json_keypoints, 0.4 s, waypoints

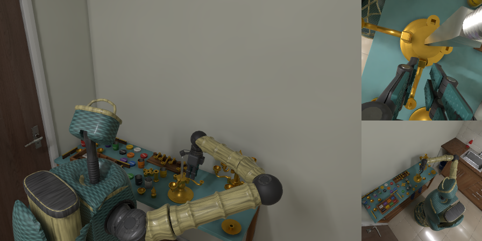R 592 -75 165, -4 11 -99, 95 30 0, 22. Camera -463 -869 1174, 68 57 -46, 66 -75 4
{"arm": {"points": [596.2, -88.8, 284.5, 571.7, -81.4, 165.3, 612.1, -68.8, 165.3]}}

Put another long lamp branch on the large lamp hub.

{"arm": {"points": [642.3, -66.6, 309.6, 621.9, -49.6, 190.7, 664.1, -52.4, 190.6]}}
